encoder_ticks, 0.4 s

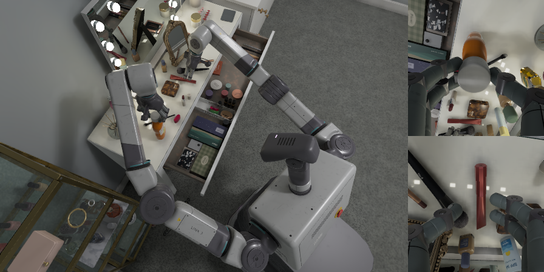R joints 119 7 -40 30 -132 99 72, 899 -134 828, 19 12 -97, -53 85 0, 33, tips 0 -26 145, 12 25 147, -12 25 147. L joints 140 24 -80 52 -88 116 65, 756 172 959, 1 4 -100, 82 58 3, 28, tips 0 22 145, 12 -23 147, -12 -23 146. Torso joints 16. Camera 346 321 1727, 26 -28 -92, -69 -72 2
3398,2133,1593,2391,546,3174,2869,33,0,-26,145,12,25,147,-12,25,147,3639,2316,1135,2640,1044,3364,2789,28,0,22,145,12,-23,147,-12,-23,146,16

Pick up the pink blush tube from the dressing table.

3394,2131,1593,2384,545,3169,2866,33,0,-26,145,12,25,146,-12,25,146,3630,2288,1131,2593,1047,3365,2783,13,0,-5,132,12,0,138,-12,0,137,18
